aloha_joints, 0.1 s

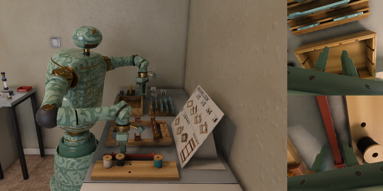R joints 76 66 -71 110 111 -106 60, 479 -344 33, 0 -1 -100, 27 -96 1, 36. L joints 99 66 -82 134 129 -115 -85, 396 262 127, 0 0 -100, -19 -98 0, 30. Torso joints 208. Base. Camera 797 -1134 602, -26 91 -32, 96 27 1
[1.730, 1.159, -1.425, 2.341, 2.259, -2.015, -1.479, 0.27, 1.332, 1.151, -1.241, 1.919, 1.931, -1.852, 1.055, 0.33, 0.208, 0.000, 0.000, 0.000]

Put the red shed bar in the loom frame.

[1.730, 1.159, -1.426, 2.341, 2.259, -2.014, -1.479, 0.27, 1.302, 1.145, -1.243, 1.910, 1.889, -1.815, 1.036, 0.33, 0.208, 0.000, 0.000, 0.000]
